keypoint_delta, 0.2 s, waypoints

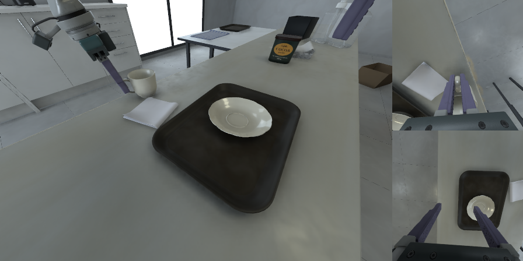R 162 14 109, 0 100 0, -76 0 65, 80. L -220 197 374, 18 98 11, -53 0 85, 12. Camera 240, 0 72 69, 100 0 0

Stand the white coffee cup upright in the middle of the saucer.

L500496500506500490493500510
